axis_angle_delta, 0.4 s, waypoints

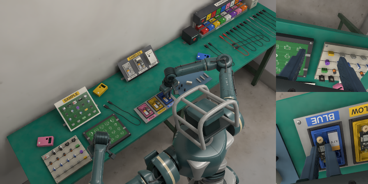R 441 -174 45, 0 0 -100, -1 100 0, 12. L 344 392 133, 22 14 -97, -1 99 14, 60. Base. Camera -282 543 1474, 49 -33 -81, -60 -80 -3

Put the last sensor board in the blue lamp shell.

right position: 0.0 0.0 -0.1; rotation: -0.49 0.87 -0.05 0.5; gripper: 1.8
left position: 0.0 0.0 0.0
base: 0.0 0.0 0.0
